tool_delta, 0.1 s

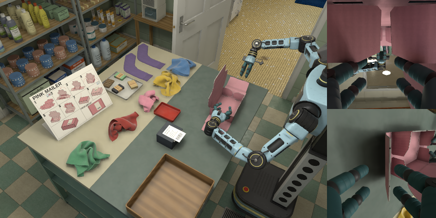R 577 1126 1397, -37 70 -61, -36 -71 -60, 35, tips 18 -25 131, 19 25 131, -19 25 131, -19 -26 131. L 388 1143 1084, 51 15 85, -86 -1 52, 36, tips 18 25 130, 19 -27 130, -19 -31 131, -19 31 131. Base. Camera 1233, 1 73 69, 100 -1 0

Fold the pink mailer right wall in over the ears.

R499488508501500500501t500500500i500500500m500500500r500500500 L509501501500499499510t500505500i500496501m500500500r500500500 B500500500
